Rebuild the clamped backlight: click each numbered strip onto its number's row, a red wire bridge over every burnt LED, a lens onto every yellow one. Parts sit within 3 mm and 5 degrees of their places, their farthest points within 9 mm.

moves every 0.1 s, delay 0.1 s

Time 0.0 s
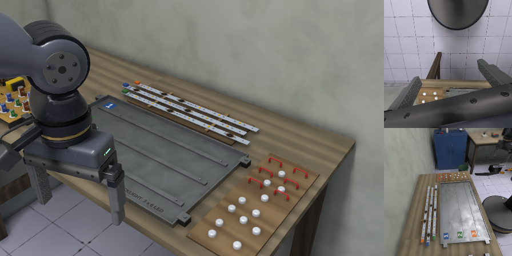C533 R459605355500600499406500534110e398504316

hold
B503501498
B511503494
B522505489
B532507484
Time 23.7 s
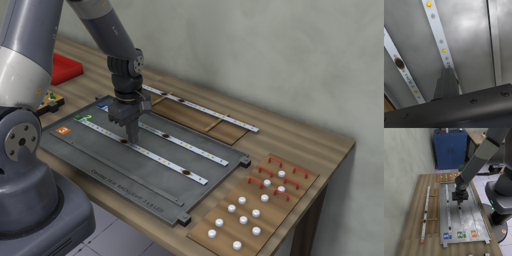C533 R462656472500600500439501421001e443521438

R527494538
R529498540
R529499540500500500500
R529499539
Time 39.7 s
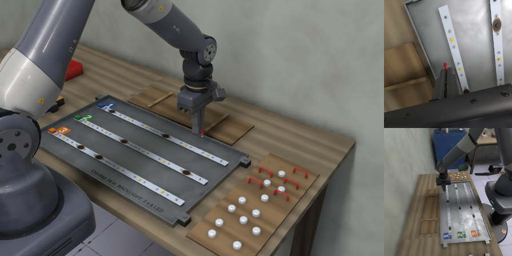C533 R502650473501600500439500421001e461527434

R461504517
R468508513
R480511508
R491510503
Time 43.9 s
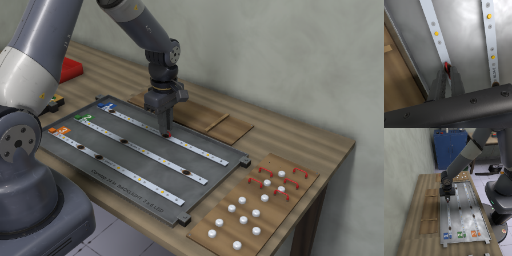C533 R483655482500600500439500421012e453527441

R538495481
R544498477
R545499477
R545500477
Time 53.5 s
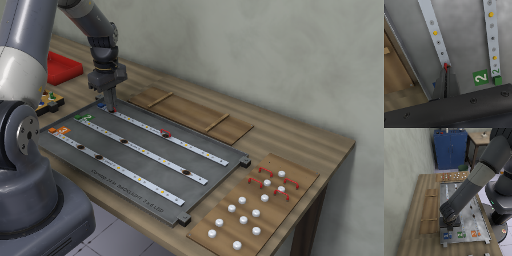C533 R440657516500600500439500421001e429535459

hold
hold
R501497498
R501493498
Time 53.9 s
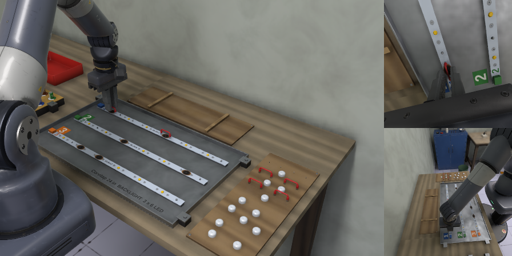C533 R440657516500600500439500421012e429535459

R506490495
R515489489
R526491481
R535494474
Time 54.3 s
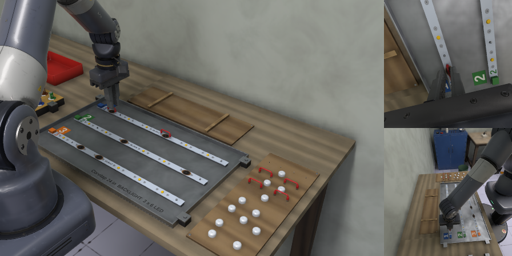C533 R443654514500600500439500421012e431533456

R541498470
R543499469
R542499469
R542499469
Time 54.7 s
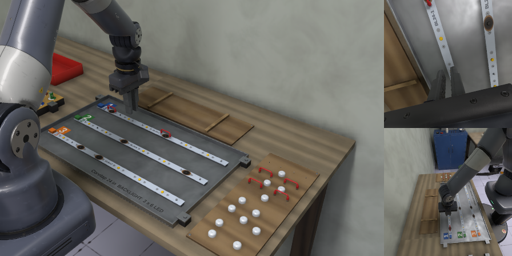C533 R459652502500600500439500421012e439529450

R541500470
R542500470
R543499469
R542499469
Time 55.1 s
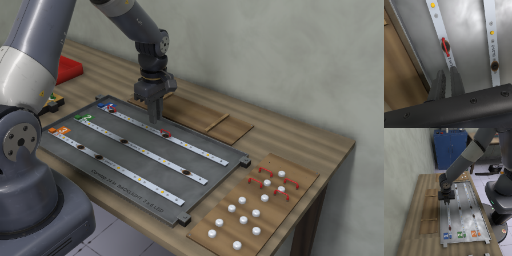C533 R478652489500600500439500421012e449527443

R541499470
R542499470
R542499470
R543500469
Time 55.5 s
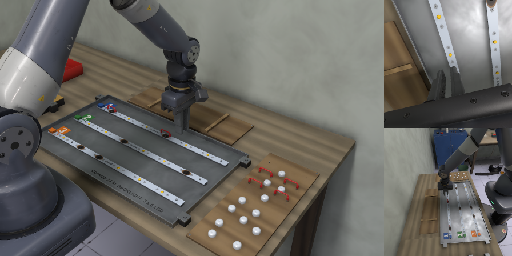C533 R496652475499600501439500421012e459527436

R541500470
R541500470
R542499471500500499500
R541499470
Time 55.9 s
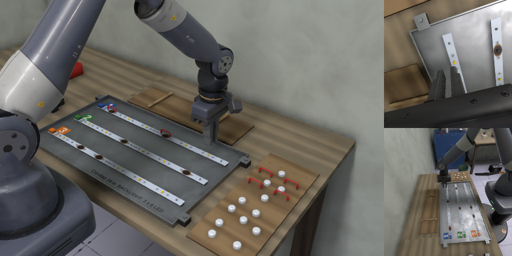C533 R515652462499600501439500421012e469530429

R542499470
R542499470
R539500472
R533501476
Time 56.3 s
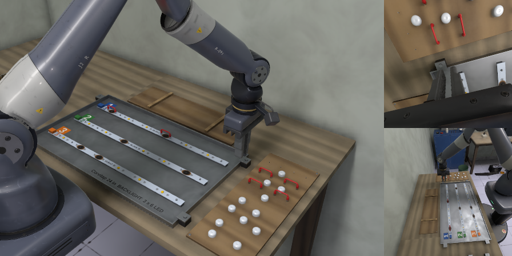C533 R531652451499600501439500421012e478534421

R525503482499500499500
R516505488
R508504493
hold
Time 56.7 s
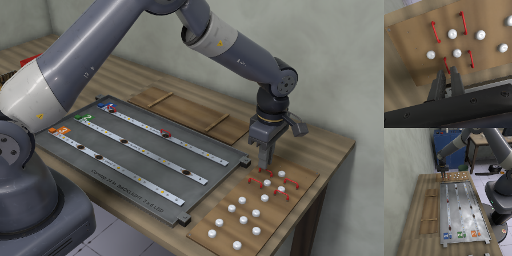C533 R545654441500600500439500421012e484539417

hold
hold
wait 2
R498499501
hold
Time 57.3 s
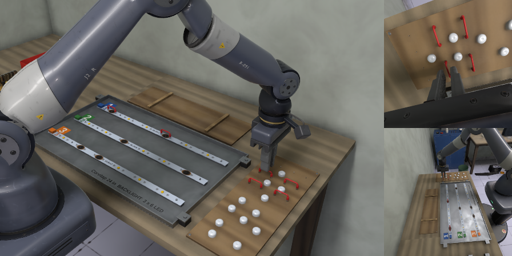C533 R545654440500600500439500421012e485540417

hold
hold
R499503499
R499507499
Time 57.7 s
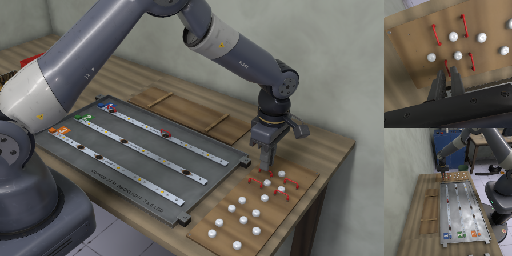C533 R545654440500600500439500421012e485539417

R499508500
R500507500
R500505500
hold
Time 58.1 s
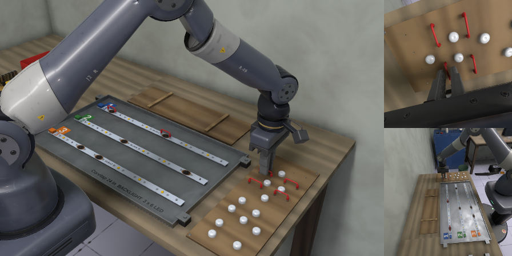C533 R545658440500600500439500421012e486541418

R499500499
R499500499500500500487
hold
hold
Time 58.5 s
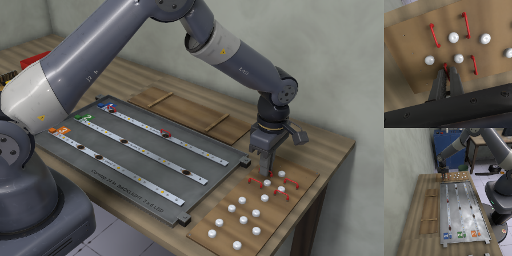C533 R545658440500600500439500421005e486542418

hold
R499498500
R499494500
R498490500
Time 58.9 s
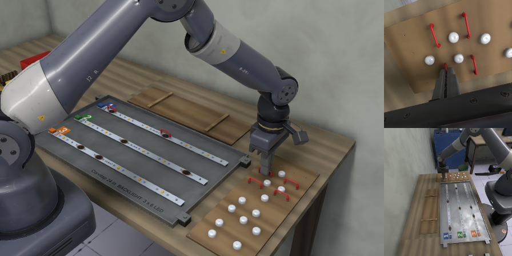C533 R545658440500600500439500421001e486542418

R492484500
R483480500
R466483500
R452490500
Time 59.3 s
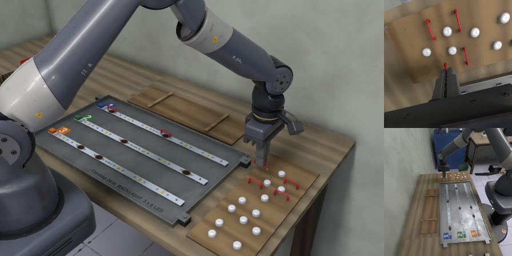C533 R541652441500600500439500421001e482536417

R445496501
R443499501
R443500501
R446500500
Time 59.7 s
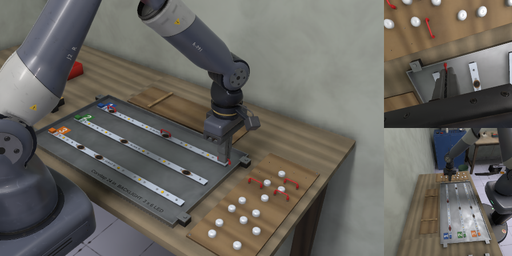C533 R516650441501600500439500421001e470525418

R454504500
R463509500
R478512500
R490511500
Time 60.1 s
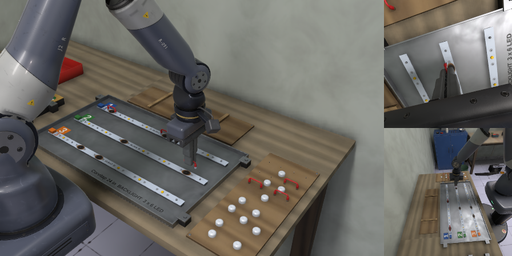C533 R498652442500600500439500421001e461520419

hold
R499502500
hold
hold
